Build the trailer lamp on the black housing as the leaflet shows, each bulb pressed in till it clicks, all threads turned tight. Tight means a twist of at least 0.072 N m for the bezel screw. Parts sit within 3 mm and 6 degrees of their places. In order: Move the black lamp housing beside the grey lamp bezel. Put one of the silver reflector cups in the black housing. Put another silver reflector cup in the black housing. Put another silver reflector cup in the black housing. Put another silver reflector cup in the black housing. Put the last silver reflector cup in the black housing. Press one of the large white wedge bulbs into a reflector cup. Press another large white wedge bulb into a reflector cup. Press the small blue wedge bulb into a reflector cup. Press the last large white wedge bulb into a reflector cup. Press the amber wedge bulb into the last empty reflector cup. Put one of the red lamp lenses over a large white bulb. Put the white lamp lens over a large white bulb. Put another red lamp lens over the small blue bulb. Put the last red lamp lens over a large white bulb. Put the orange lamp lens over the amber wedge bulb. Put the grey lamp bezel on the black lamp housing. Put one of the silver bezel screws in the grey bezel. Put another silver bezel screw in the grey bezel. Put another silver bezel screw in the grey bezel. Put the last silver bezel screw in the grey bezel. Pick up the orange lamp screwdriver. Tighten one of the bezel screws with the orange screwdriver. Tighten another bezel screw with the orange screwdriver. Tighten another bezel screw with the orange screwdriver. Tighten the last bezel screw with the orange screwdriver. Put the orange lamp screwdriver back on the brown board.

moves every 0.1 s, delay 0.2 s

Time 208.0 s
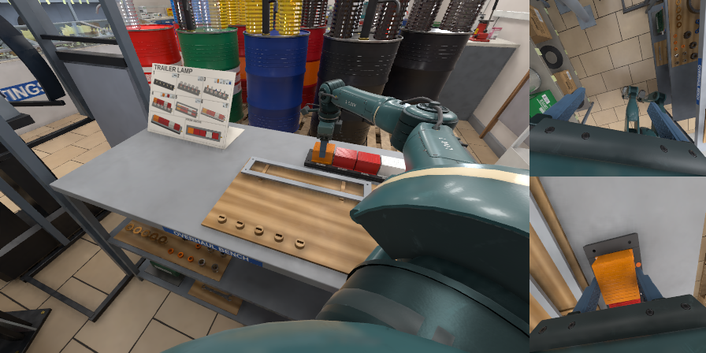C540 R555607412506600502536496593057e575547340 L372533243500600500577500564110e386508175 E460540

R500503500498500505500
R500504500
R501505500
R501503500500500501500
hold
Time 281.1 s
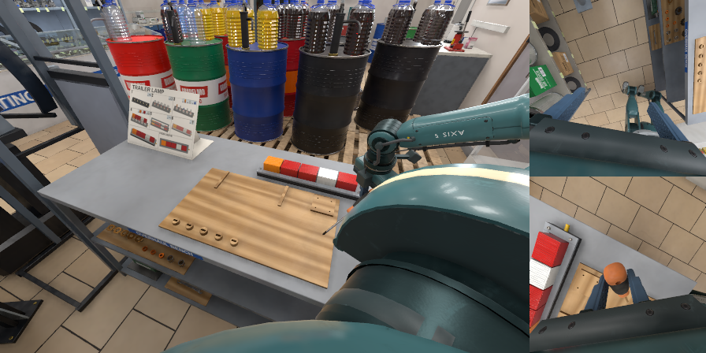C540 R578610355515599504526500403033e609518302 L372533243500600500577500564110e386508175 E460540

R519501508500519500500
R519500508500519500500
R520500508500519500500
R520500507500519500500
R518503507500518500500
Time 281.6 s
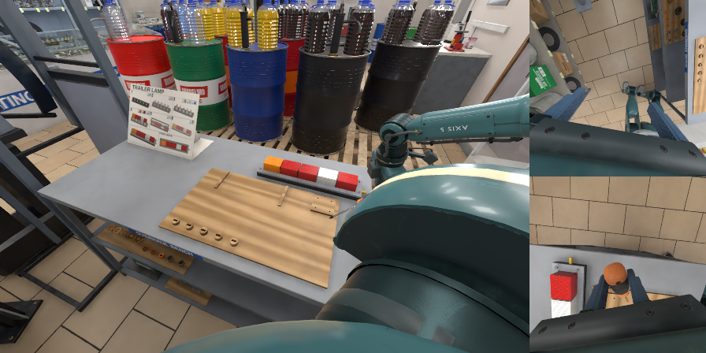C540 R589611360516599497486500401033e609519302 L372533243500600500577500564110e386508175 E460540

R516505506500516500500
R512509505500512500500
R506511503501507500500
R499509503501503500500
R496505502
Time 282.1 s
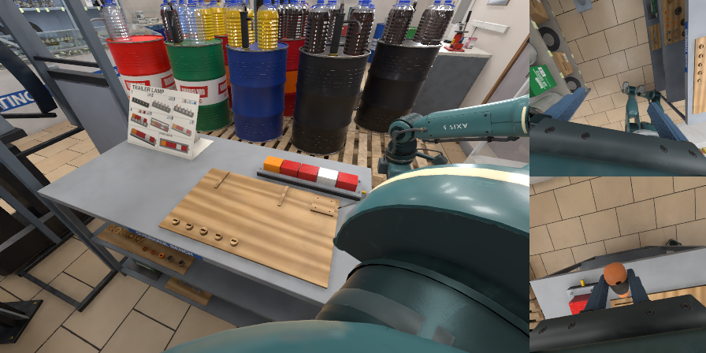C540 R595614362515599494465500406033e608521305 L372533243500600500577500564110e386508175 E460540

R494502503
R492499503
R489493504500500501500
R485488505501500503500
R480484507502500504500
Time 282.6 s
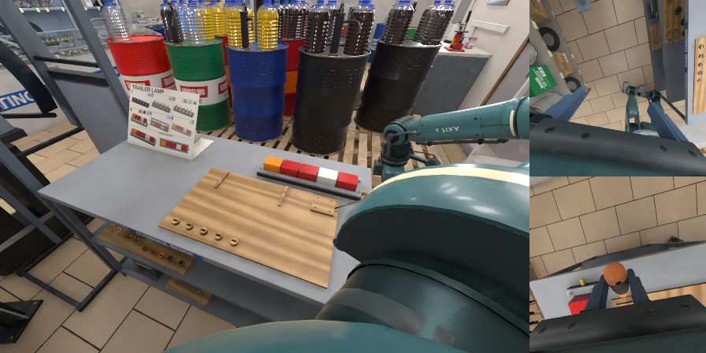C540 R591614364514599495464500407033e608523307 L372533243500600500577500564110e386508175 E460540

R476482509502500504500
R473483510501500505500
R473485510501500505497e500510504
R472488511502500505497e498512508
R470490512502500505500
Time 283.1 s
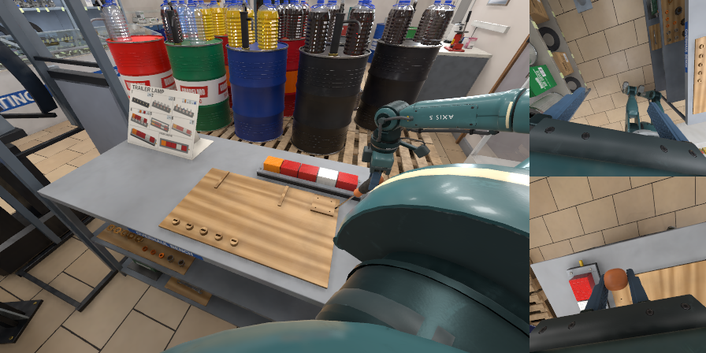C540 R580606368507600497464500407032e608524308 L372533243500600500577500564110e386508175 E460540

R470492511502500504500
R472494510501500504500
R479497508501500504500
R487498506501500503500
R494499503501500502500
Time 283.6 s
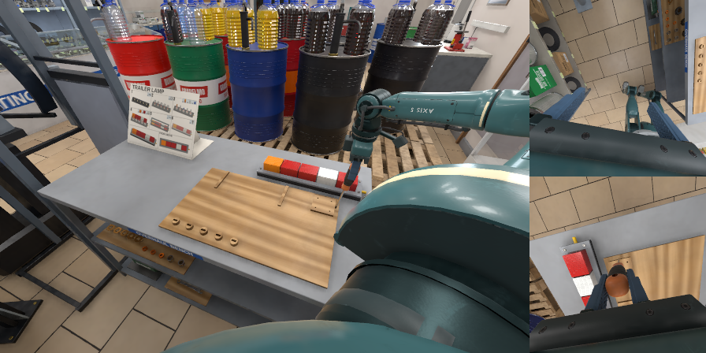C540 R565602374500600500464500407032e605530313 L372533243500600500577500564110e386508175 E460540

hold
R500499500
R502497499
R503493499500500500497
R503489499
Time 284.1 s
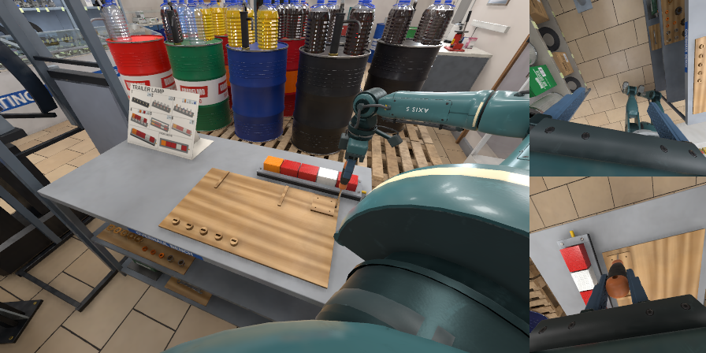C540 R564601374499600500464500407031e605530313 L372533243500600500577500564110e386508175 E460540

R502489499
R501491500
R500495500
hold
hold
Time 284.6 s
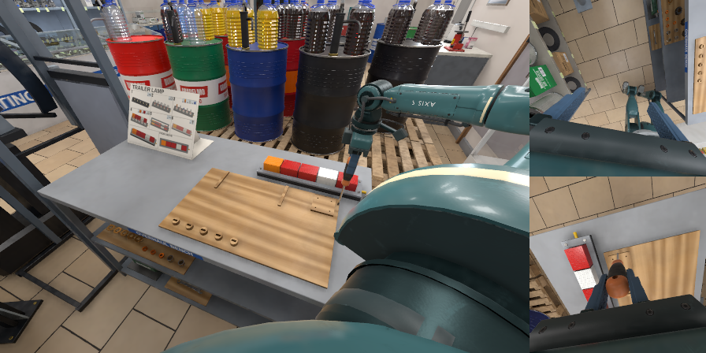C540 R565597374499600500464500407031e606529312 L372533243500600500577500564110e386508175 E460540

R500500500500500500490
R500500500500500500490
R500500500500500500490
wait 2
R500492500
R500484500
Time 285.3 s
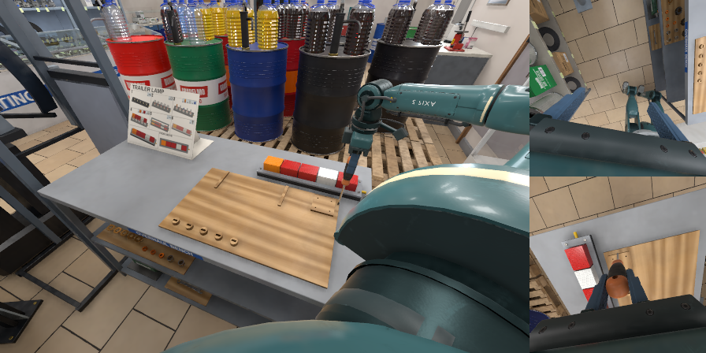C540 R565597374499600500464500407031e606529312 L372533243500600500577500564110e386508175 E460540

R502475501500498500500
R506471504500496500500
R513477509500492500500
R519487514500487500500
R524495518500484500500
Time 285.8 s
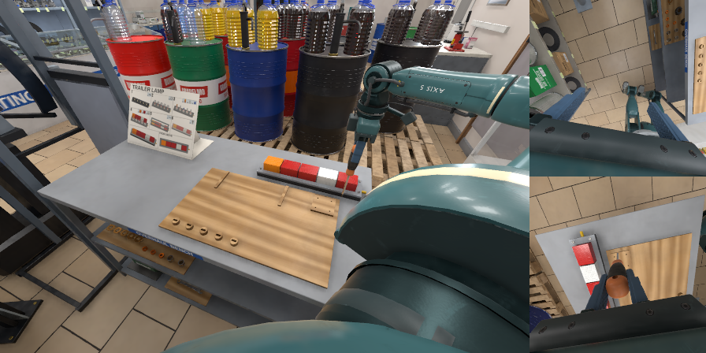C540 R569585377499600500473500404031e606528311 L372533243500600500577500564110e386508175 E460540

R526499519500483500500
R527500519500482499500
R527501519500482499500
R526504518500483499500
R523508516501485500500
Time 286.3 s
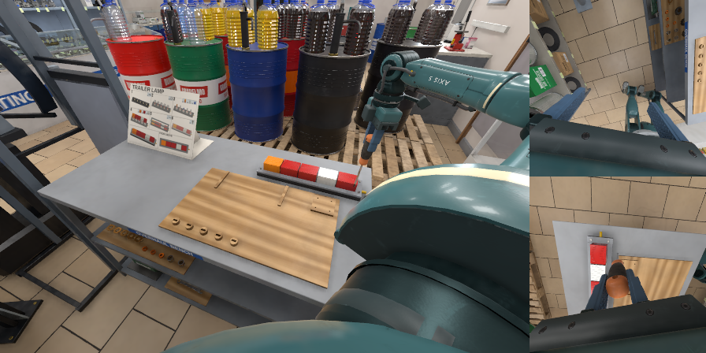C540 R583584387499600499505499400031e604531315 L372533243500600500577500564110e386508175 E460540

R516515512501489500500
R509520507500494499500
R504518503500497499500
R501512501500495500500
R500505499500479500500
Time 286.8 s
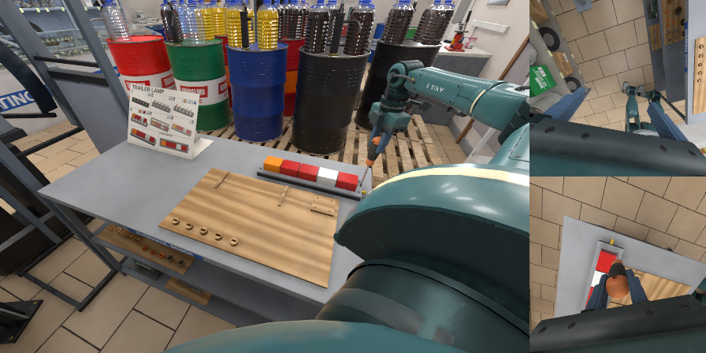C540 R589592392500600500519500402031e602534318 L372533243500600500577500564110e386508175 E460540

R500501499500460500500
R500500500500450500500
R500500500500448500500
R500500500499448500500
R500499500499449500500e500504501
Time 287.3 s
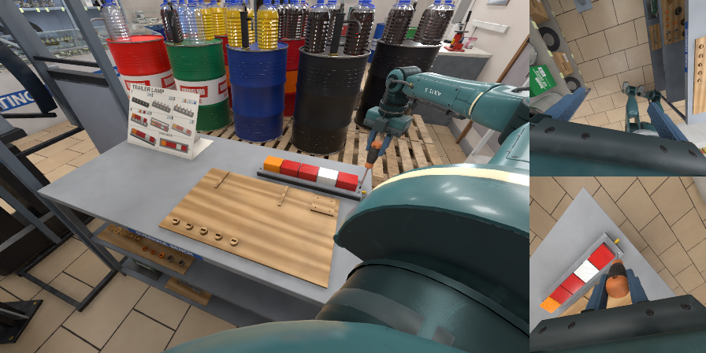C540 R589593392500600500583500445031e602533318 L372533243500600500577500564110e386508175 E460540

R500499500500449500500
R500499500500448500500
R500500500500448500500
R499500500499448500500
R500500500499448500500
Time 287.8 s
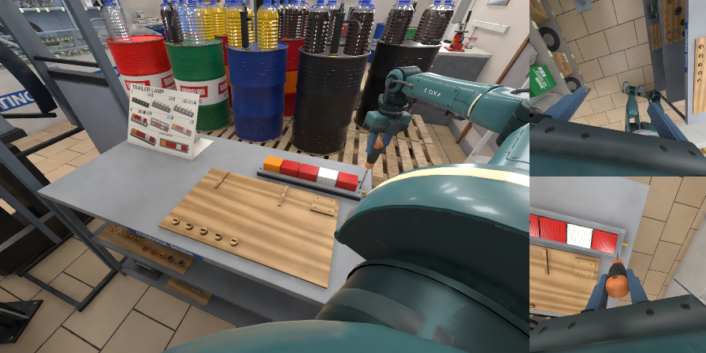C540 R589593392500600500596500527031e602534318 L372533243500600500577500564110e386508175 E460540

R500500500500448500500
R500500500500448500500
R500499500499448500500
R500499500499448500500
R500500500500448500500
